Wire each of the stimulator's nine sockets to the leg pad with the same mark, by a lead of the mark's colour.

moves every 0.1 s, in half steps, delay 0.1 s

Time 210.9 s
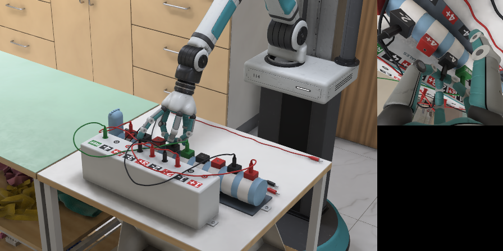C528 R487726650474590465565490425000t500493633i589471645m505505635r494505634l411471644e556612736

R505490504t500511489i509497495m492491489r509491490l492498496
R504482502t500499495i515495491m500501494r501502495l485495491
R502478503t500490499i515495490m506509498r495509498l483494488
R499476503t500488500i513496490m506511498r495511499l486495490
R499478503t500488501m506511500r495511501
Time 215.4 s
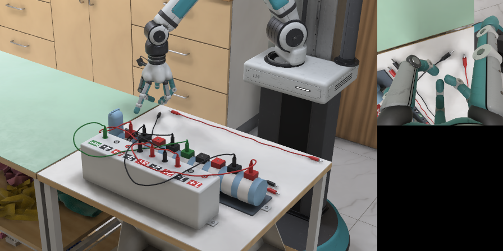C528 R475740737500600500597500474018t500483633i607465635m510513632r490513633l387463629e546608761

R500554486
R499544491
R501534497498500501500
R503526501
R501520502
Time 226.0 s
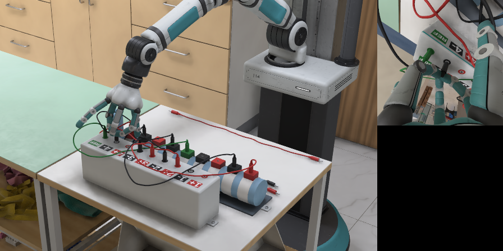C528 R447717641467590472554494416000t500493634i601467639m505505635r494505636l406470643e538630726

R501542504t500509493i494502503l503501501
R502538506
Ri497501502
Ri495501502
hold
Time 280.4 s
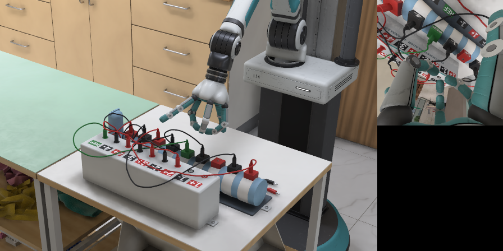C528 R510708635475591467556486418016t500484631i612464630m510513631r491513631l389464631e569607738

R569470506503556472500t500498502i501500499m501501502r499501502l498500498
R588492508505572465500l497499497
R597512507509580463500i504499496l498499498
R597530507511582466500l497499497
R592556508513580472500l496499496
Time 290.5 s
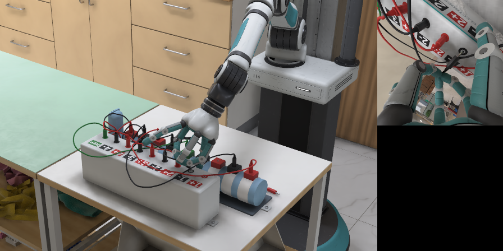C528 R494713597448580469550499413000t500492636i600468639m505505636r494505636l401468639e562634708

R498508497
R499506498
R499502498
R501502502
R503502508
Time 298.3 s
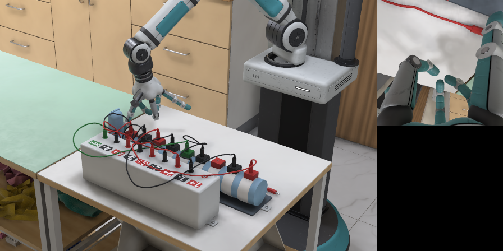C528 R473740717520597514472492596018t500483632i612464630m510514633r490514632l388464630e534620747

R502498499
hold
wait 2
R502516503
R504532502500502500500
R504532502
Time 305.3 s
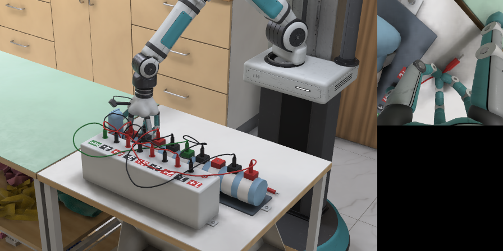C528 R463754705494600494577509563000t500492635i610464632m505505635r494505635l390464632e533622745

R501492502i493502506l507502506
R503480501i494502505l506502505
R506468498i495501503l506502504
R509458492i497501502l504501503
R514452488
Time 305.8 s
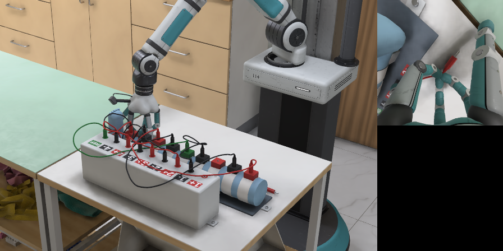C528 R463749704494600494577509563000t500493635i600467640m505505635r494505635l399467639e536619746

R512460489i501500499l504501502
R507480496l501501501
hold
Rl502501501
Rl501500500
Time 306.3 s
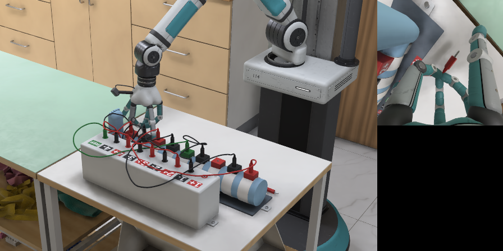C528 R465743702493600494577509563000t500493635i595469643m505505635r494505635l400468640e539617747

Rl500500499
R501492502t500507494m494495495r506495494l502500501
R501476502m495495496r505495495l505501503
R503456508500496500500t500506495l506502503
R506436527499484503500i506498496m495496496r505496495l502501501
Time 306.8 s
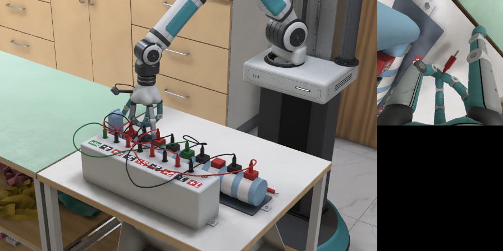C528 R465739703494600494577509563000t500493635i595469643m505505635r494505635l405469643e541615748

R513430552498468504500i507498495
R519444581499448506500r505496496
R523464603498434508500i506498495m496496497l498499499
R525474606498432508500t500505496i506498495l497499498
R526478603499434510500l497499498
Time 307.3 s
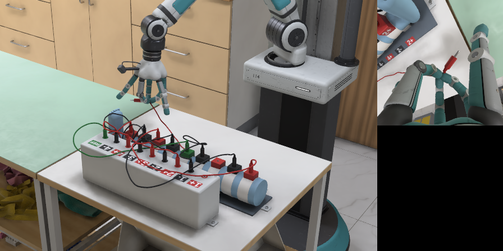C528 R470725722491599489542514590000t500493635i598468642m505505635r494506636l406469643e554604762

R524482600501436512500i507498495l497499498
R524482597501438512500
R526482596501438512500r504496496l498499499
R533480589502436513500
R543480577503434515500
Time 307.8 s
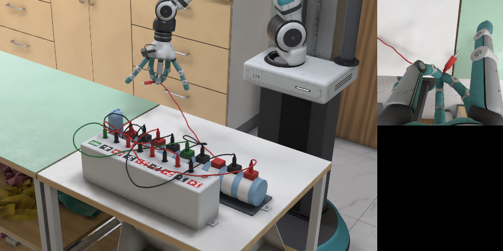C528 R477720748489598482483516597000t500493635i603467638m505505635r494506636l402468640e567599772

R551478557504430517500l499500499
R560478510503424519500i502499498
R566476458505420521500
R560474414504418524500
R548474385504418524500
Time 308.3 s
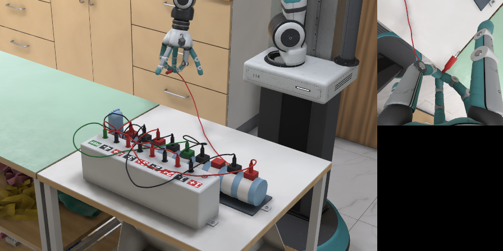C528 R492714751485596476422504563000t500493635i602467639m505505635r494505636l401468640e586597775

R540476377504420524500
R536476374503420527500
R535474373505420528500
R532474372504420531500
R531474371504420531500
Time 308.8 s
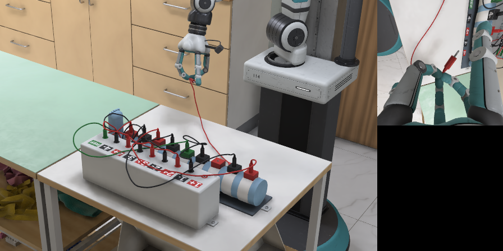C528 R503707717482593469403478491000t500493635i601467639m505505635r494505636l401468639e591597777

R529474372505422533500
R528474370505422533500
R528474370506422534500
R525474370506424537500
R524474368507426539500
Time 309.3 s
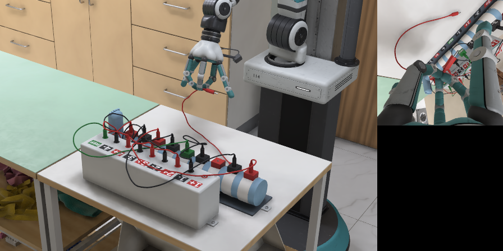C528 R511701681479589460445456429000t500493635i601467639m505505635r494505636l401468639e584597771

R522474367507426539500
R517476368508426540500
R511474370509426542500
R505474371510428544500
R499478373510430544500
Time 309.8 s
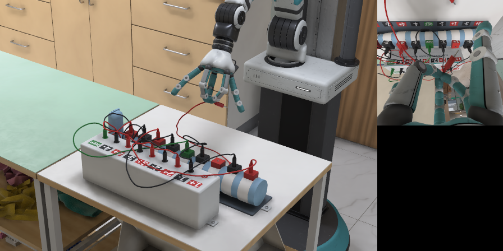C528 R515694645476585453522458412000t500493635i601467639m505505635r493505636l401468639e576600754

R498492383508436540500
R496524408505452533500
R496558440503468522500
R498590472501484512500
R497600492
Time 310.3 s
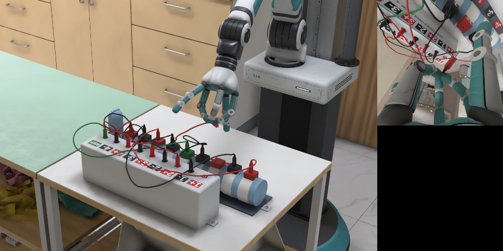C528 R515701620474581448569477431000t500493635i601467639m505505635r493505636l401468639e569608736

R498580501
R498550504
R499524506500500500500
R501510504
R499502503
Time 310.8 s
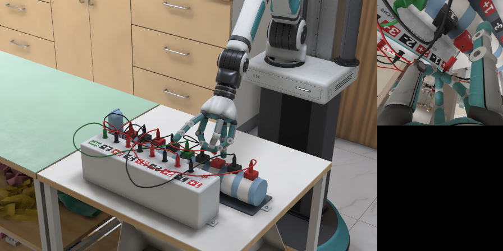C528 R515717620474581447570478432000t500493635i601467639m505505635r493505636l401468639e567611731

hold
hold
R499498503
hold
hold
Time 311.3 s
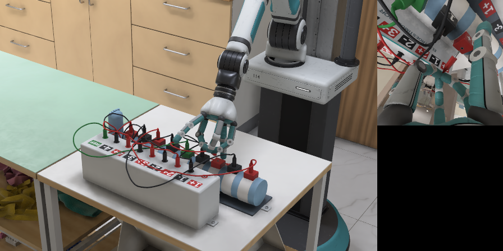C528 R515718620474581447569478432000t500493635i601467639m505505635r493505636l401468639e567611731

hold
hold
hold
R498498504
hold
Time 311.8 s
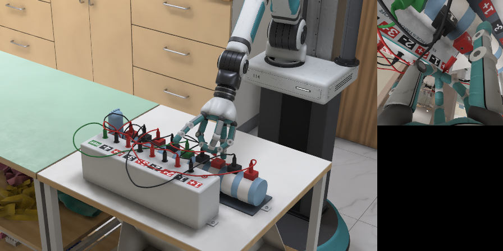C528 R515718620474581447569478432000t500493635i601467639m505505635r493505636l401468639e567611731

hold
R505504504501496502500
R508510502501494504500
R508512497
R504508495
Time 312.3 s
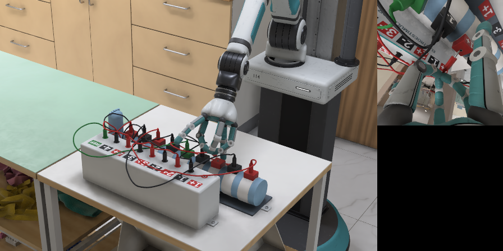C528 R516719620474581447572479433000t500493635i601467639m505505635r493505636l401468639e567612730

R501506494
R501506494
R499506496
R499506498
R501504504
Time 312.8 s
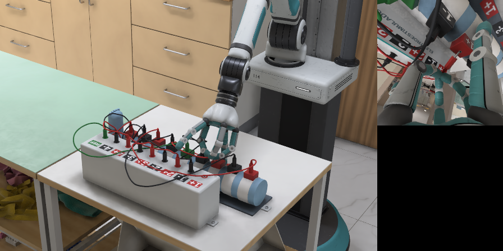C528 R516722618474581447572479433000t500493635i601467639m505505635r493505636l401468639e566613728

R503502508
R505496511
R505490514502500499500
R505488518507500496500
R507486522513500494500
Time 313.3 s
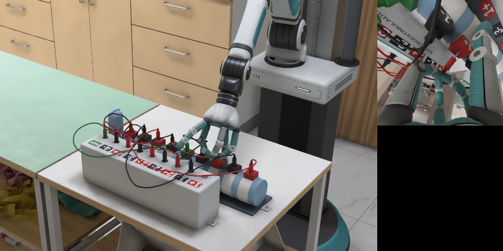C528 R517721619474581448572479433000t500493635i601467639m505505635r493505636l401468639e567612729

R510488525514500493500
R512490528516500492500
R512494528516500492500
R508498523514500493500
R504500517511500495500
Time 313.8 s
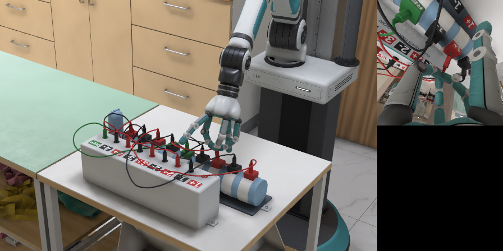C528 R520718625480589459570484431000t500493635i601467639m505505635r493505636l401468639e568610731

hold
hold
hold
R501512502
R503522501t500507494m495495495r506495494
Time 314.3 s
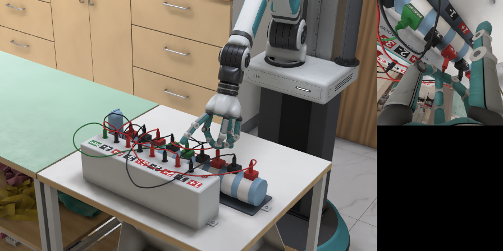C528 R520718626481591462570485430000t500493635i601467639m505505635r493505636l401468639e568611731

R502528503t500509492i503499498m494493494r508493493l503501502
R501530504t500510492i501500499l506502503
R501534504t500509493i499500500m494493494l506502504
R501540504l506502503
R501540504i496501503r508493493l505501503
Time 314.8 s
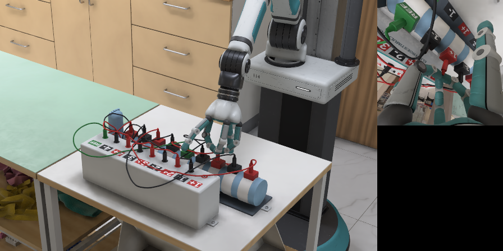C528 R520723626481590461570485430000t500494634i600467639m504505634r494505635l406469642e567612729

R500542507i494502504l504501502
R500542507
Ri499500500l502501501
Ri499500500
R502540506i499500500
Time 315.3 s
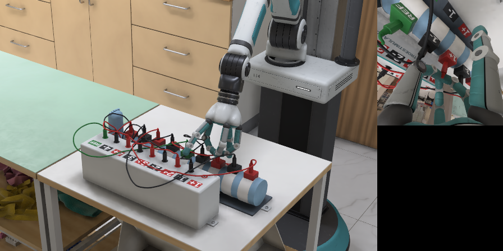C528 R520724626481590461570485430000t500494632i595469642m504506633r493505634l410471645e567613728

Ri497501502
Ri496501502
hold
Ri499501501
R500538507t500511493m493491494r509491493l498499499
